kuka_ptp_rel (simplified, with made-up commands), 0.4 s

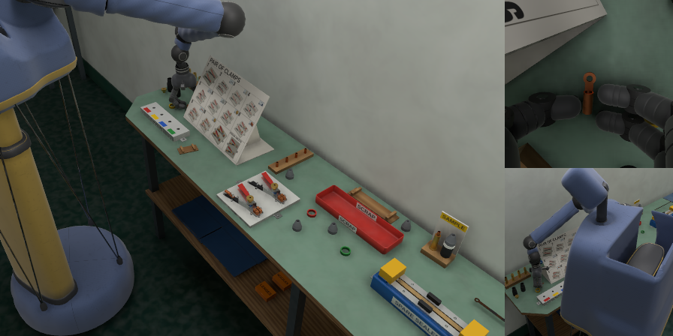R joints 70 41 -106 101 -66 -24 26, 651 -239 7, 3 -5 -100, -53 84 -6, 15, tips 0 -19 159, 15 18 160, -15 18 160. Torso joints 911. Base. Camera -802 -1469 1163, 67 40 -63, 53 -85 2

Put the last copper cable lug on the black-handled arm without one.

GRIP(1.3)
SET_thumb({thumb_x 0.0, thumb_y 7.2, thumb_z -0.1})
SET_index({index_x 0.0, index_y -8.1, index_z 0.2})
SET_middle({middle_x 0.0, middle_y -8.3, middle_z 0.1})
